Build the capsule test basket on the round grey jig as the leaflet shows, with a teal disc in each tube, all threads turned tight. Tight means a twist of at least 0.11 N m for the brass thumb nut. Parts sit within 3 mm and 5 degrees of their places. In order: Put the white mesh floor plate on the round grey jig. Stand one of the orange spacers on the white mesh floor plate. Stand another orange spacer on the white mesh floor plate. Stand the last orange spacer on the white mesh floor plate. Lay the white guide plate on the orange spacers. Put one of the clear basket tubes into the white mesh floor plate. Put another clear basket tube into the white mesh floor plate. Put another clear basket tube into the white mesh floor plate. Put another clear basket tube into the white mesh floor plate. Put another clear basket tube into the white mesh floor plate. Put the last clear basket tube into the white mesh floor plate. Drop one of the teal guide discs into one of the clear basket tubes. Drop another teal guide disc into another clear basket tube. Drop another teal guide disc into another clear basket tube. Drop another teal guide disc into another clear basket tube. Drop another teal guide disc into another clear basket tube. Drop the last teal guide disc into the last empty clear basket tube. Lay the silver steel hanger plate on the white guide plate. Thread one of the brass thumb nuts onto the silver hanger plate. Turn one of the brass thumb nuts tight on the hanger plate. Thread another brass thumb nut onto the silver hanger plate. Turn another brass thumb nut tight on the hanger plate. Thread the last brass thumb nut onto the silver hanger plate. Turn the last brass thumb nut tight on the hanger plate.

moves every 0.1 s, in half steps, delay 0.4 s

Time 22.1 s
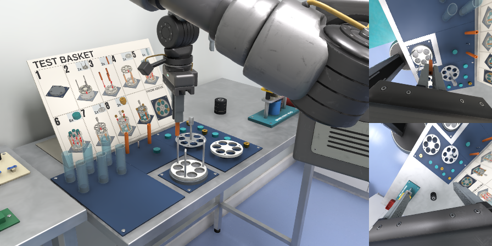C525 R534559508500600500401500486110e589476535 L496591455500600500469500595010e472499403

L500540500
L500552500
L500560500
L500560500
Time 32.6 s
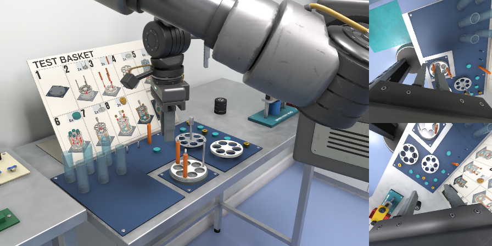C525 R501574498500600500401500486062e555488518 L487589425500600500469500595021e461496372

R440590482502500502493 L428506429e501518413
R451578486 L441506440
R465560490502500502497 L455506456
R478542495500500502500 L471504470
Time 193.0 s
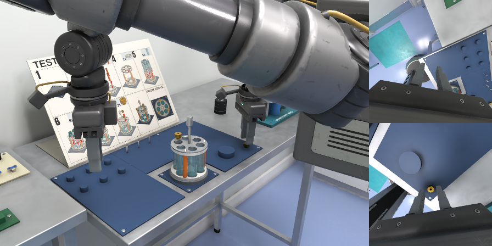C525 R547623485500600499478501597030e555516533 L459589396500600500486500599029e461498340

R500498500502498500482
hold
R500500500500500500500
hold
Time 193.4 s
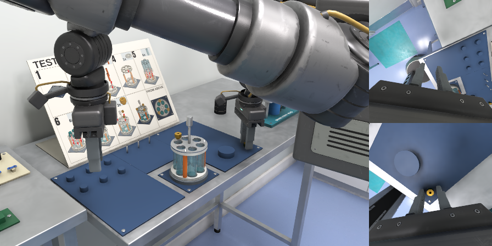C525 R546625485500600499478501597030e555518533 L459589396500600500486500599029e461498340

hold
hold
R500486498500494500500
R499468492500486500500
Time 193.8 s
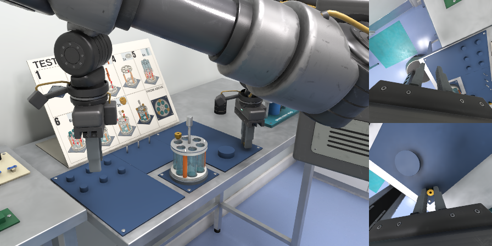C525 R546625485500600500477500597017e555518533 L459589396500600500486500599029e461498340

R494452481500478500500
R492442471500474500500
R487436458500466500500
R482432447500462500500e480430447
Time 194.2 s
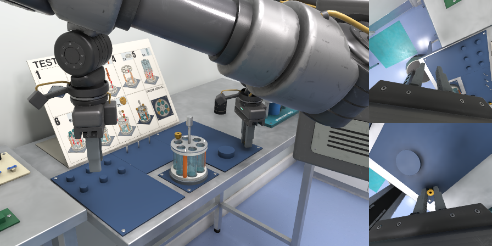C525 R546623485500600500475500597017e555517533 L459589396500600500486500599029e461498340

R476440435500458500500
R471448428500458500500
R467458421500458500500
R462464419500458500500
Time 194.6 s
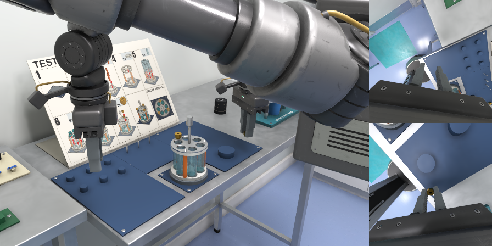C525 R544612479500600500456500590017e553507528 L459589396500600500486500599029e461498340

R460474418500458500500
R454480420500460500500e467484423
R447486421498460500500e469490424
R441490426498458500500
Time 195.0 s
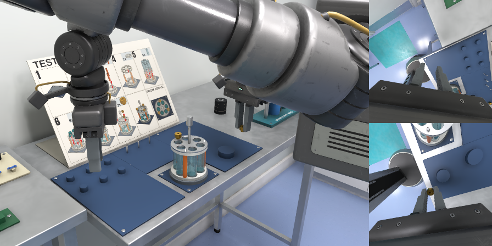C525 R538602464500600500432500573017e547497515 L459589396500600500486500599029e461498340

R433496437500458500500
R426500446500458502500
R420506464500458502500
R418510480500460502500
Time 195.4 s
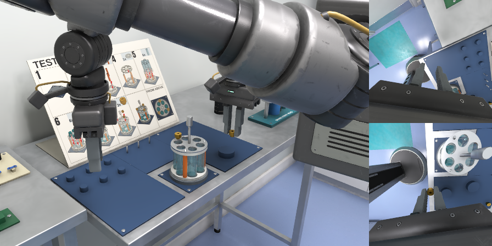C525 R529598448500600500414500550017e540493499 L459589396500600500486500599029e461498340

R426510495500466500500
R439508501500472500500
R457506507500480502500
R473506509500486502500
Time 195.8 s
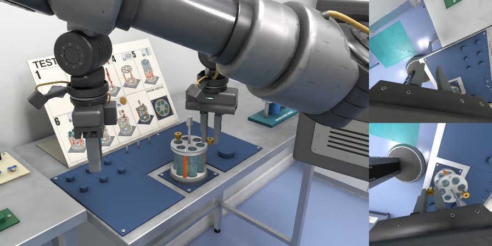C525 R514598438500600500403500523017e536495487 L459589396500600500486500599029e461498340

R487502504
hold
R500500500
hold
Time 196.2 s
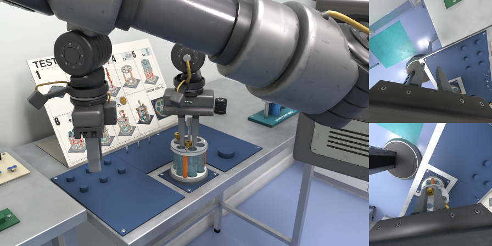C525 R502600438500600500400500506017e533497482 L459589396500600500486500599029e461498340

hold
R502502500
R502504500500498500500
R502506500
R500506500
R500506500
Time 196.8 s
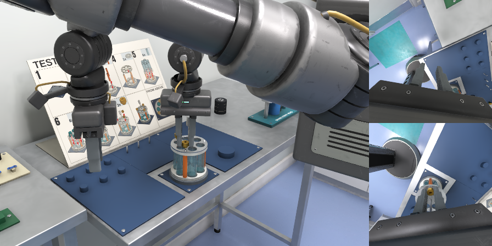C525 R501600439500600500400500504017e533498481 L459589396500600500486500599029e461498340

R500506500500508500490
R502504500500544500500
R500502500500582500500
R500502502500606500500
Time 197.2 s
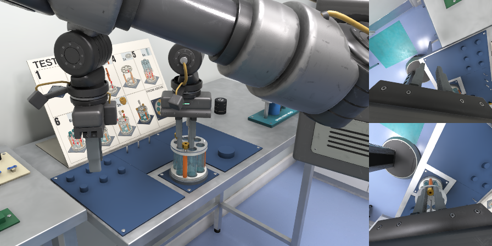C525 R501602438500600500400500503017e533499481 L459589396500600500486500599029e461498340

R500502502500610500500e495524511
R500502502500612500500
R500502502500612500500
R500502502500612500500
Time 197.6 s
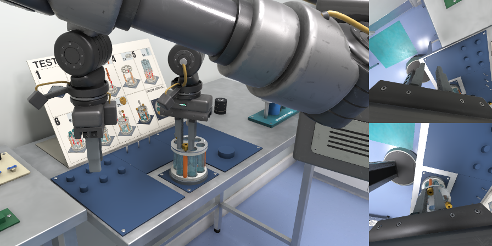C525 R501602438500600500408500539017e532501483 L459589396500600500486500599029e461498340

R500502502500612500500
R500502500500612500500
R500502500500610500500e497522510
R500502500500612500500e500504502
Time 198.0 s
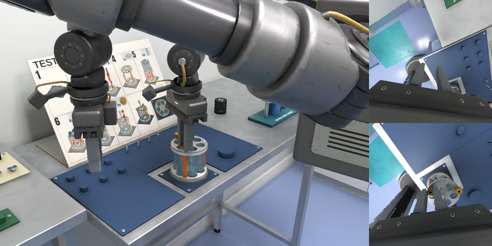C525 R501602438500600500469500595016e531507486 L459589396500600500486500599029e461498339

R500502502500610500500
R500502502500610500500e500500500
R500502502500612500500e500498500
R500502502500612500500e500500500
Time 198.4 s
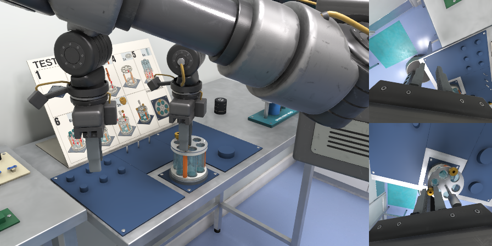C525 R501602439500600500536500593016e530511488 L459589396500600500486500599029e461498339

R500502502500612500500e500498498
R500502500500610500500
R500502500500610500500e500498500
R500502502500612500500e500500500
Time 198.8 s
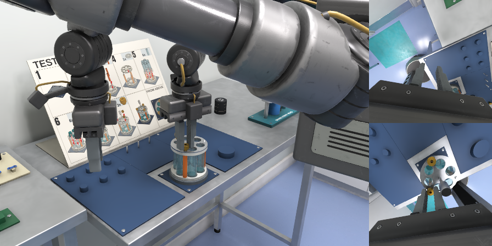C525 R501602439500600500591500542016e530511488 L459589396500600500486500599029e461498339

R502502502500612500500e500504502
R502502502500610500500e500504502
R500502502500610500500
R500502502500612500500e498508500
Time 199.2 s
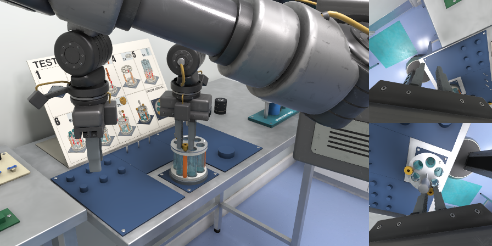C525 R501602439500600500595500468016e530511488 L459589396500600500486500599029e461498339

R500502502500604500500e500500500
R500502502500568500500
R500502502500528500500
hold
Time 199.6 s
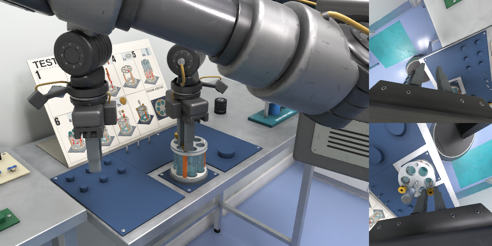C525 R501602439500600500546500411016e530512488 L459589396500600500486500599029e461498339

hold
R502502502500500500510
R502502502500500500507
hold
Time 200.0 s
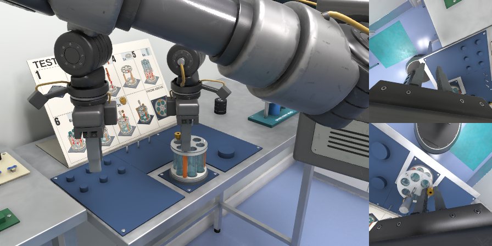C525 R501602438500600500507500400016e530512488 L459589396500600500486500599029e461498339

hold
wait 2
R500500500500492500500
R500498498500454500500e503482494
R500498498500412500500
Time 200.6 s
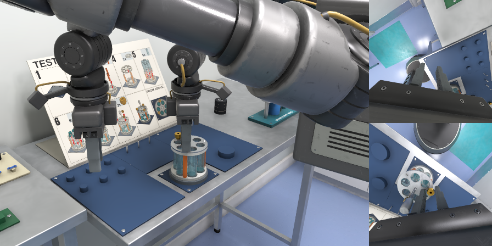C525 R501602439500600500507500400023e530512488 L459589396500600500486500599029e461498339

R500500500500386500500
R500500500500382500500e505472489
R500500502500380500500
R500498500500380500500
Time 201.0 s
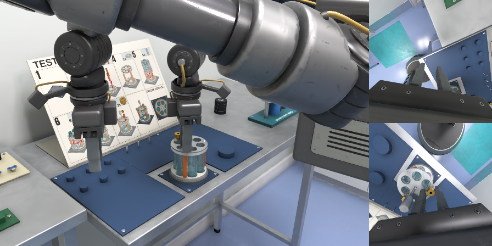C525 R501602439500600500536500407023e531509487 L459589396500600500486500599029e461498340

R500500500500380500500e506470483
R500500500500380500500
R500500500500380500500
R500500500500380502500
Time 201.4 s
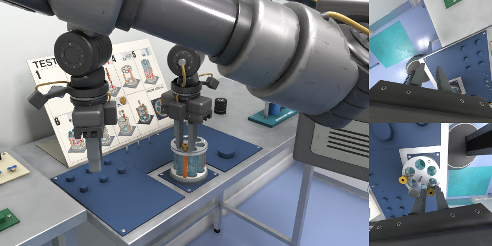C525 R501602439500600500588500453024e531505485 L459589396500600500486500599029e461498340

R502500500500382502500e504486497
R502498500500382500500
R500500500500380500500e500498500
R500500500500380500500e498508504
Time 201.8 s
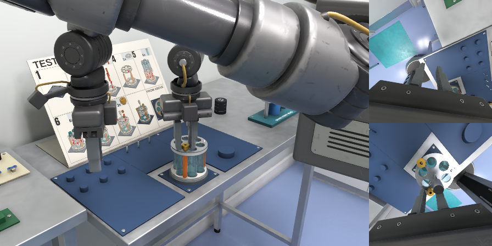C525 R501602439500600500590500543024e533499481 L459589396500600500486500599029e461498339

R500500500500382500500
R500500500500380500500e500500500
R500498500500380500500e500498500
R502500500500382500500e500502502
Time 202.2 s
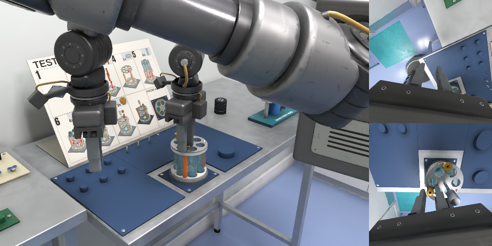C525 R501602439500600500530500595024e533498481 L459589396500600500486500599029e461498340

R500500500500380500500e500498498
R500500500500382500500e500504504
R500500500500382500500
R502500500500380500500e500502502
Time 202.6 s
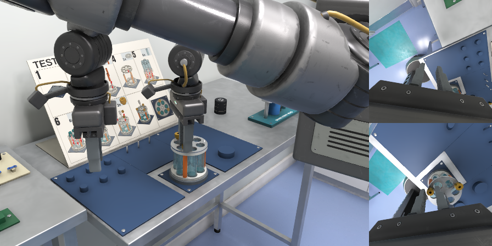C525 R501602439500600500450500587024e533498481 L459589396500600500486500599029e461498340

R500500500500380500500e500500500
R500500500500380500500e499504506
R500500500500382500500
R500500500500380500500e500500502
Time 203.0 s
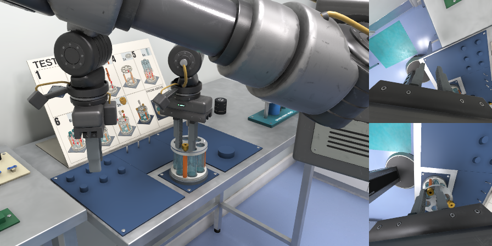C525 R501602439500600500406500533024e533498480 L459589396500600500486500599029e461498339

R500500500500380500500
R500500500500396500476
R502498502500472500500
R502498500500558500500
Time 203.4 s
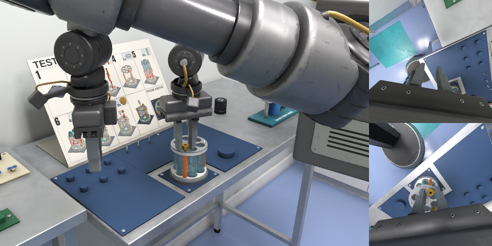C525 R501602439500600500412500453024e533498480 L459589396500600500486500599029e461498339

R500500500500608500500
R500500502500620500500
R500500502500620500500
R500500500500622500500
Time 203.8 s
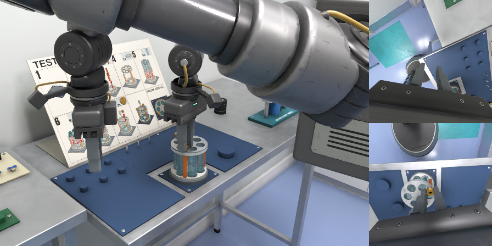C525 R501602439500600500440500420017e533496479 L459589396500600500486500599029e461498340

R500500500500622500500
R502500500500620500500
R500500500500620500500
R500500500500620500500
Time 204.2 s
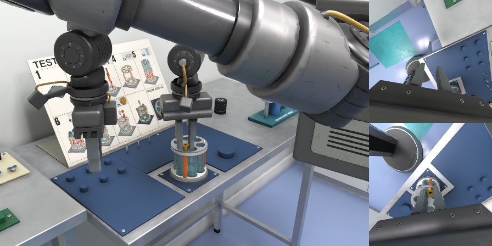C525 R501602439500600500401500488017e532502483 L459589396500600500486500599029e461498340

R500500500500620500500
R500500500500620500500e499510506
R500500500500620500500e501500504
R500500500500618500500e501500504
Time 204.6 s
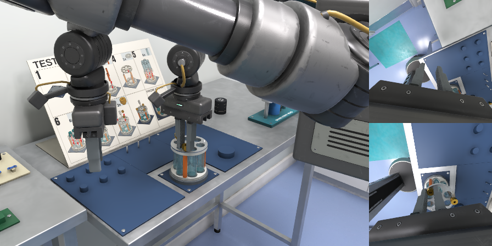C525 R501602439500600500432500574017e530510487 L459589396500600500486500599029e461498340

R500500500500620500500e500500500
R500500502500620500500
R500500502500620500500e500496498
R500500502500620500500
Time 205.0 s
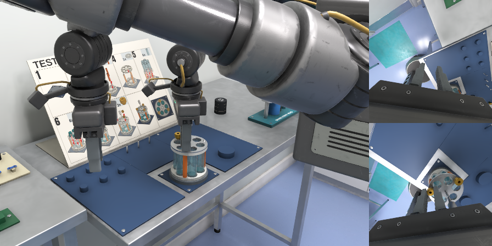C525 R501602438500600500508500600017e530512488 L459589396500600500486500599029e461498339

R500500502500620500500e502490498
R500500500500620500500
R502500502500620500500e500496498
R502500502500620500500e500498498
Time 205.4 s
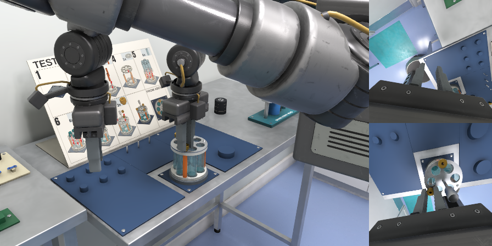C525 R501602439500600500579500561017e530512488 L459589396500600500486500599029e461498339

R502500502500620500500e500492496
R500500500500620498500e500498498
R500500502500620498500e498504498
R500500502500622500500e500500500
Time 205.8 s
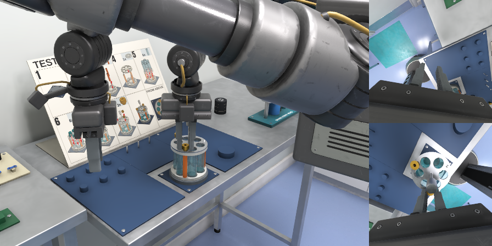C525 R501602438500600500599500483017e530511488 L459589396500600500486500599029e461498339

R502500500500622500500
R502500500500612500510
R502500500500574500507e499512506
R500500502
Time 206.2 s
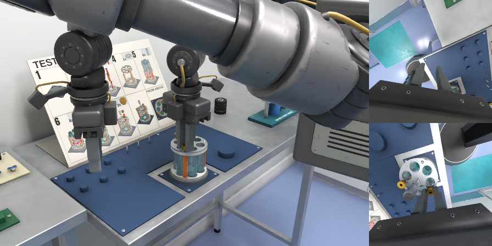C525 R501602439500600500554500416017e530511488 L459589396500600500486500599029e461498339

R500500500500506500500
hold
hold
hold
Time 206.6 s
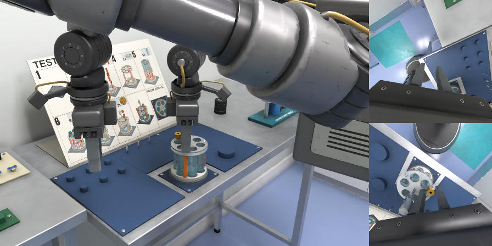C525 R501603439500600500503500400026e530513489 L459589396500600500486500599029e461498339

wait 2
R502498500500454500500
R500498500500408500500
R500500500500382500500
R500500500500380500500e505470491
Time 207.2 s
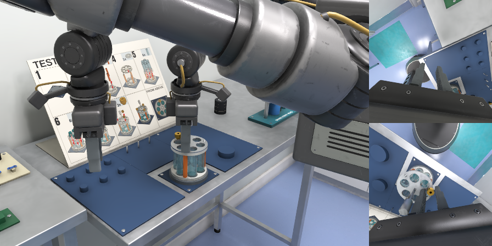C525 R501603439500600500503500400024e530513488 L459589396500600500486500599029e461498339

R500500500500380500500
R500498500500380500500
R500500500500380500500e506468485
R502500500500380500500
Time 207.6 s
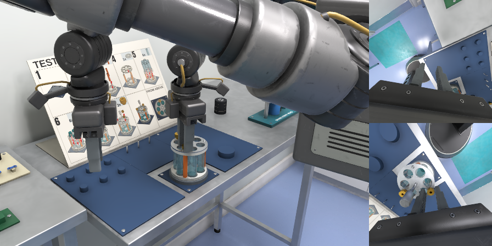C525 R501603439500600500559500419024e531509487 L459589396500600500486500599029e461498339

R502500500500380500500
R500498500500382500500
R500498500500380500500e508468481
R500500500500380502500e505482491
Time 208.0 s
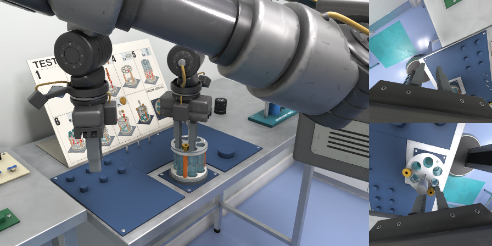C525 R501603439500600500599500489024e532503484 L459589396500600500486500599029e461498340

R502500500500380500500
R500500500500380500500e500502502
R500500500500380500500e500502502
R500500500500380500500e499504506
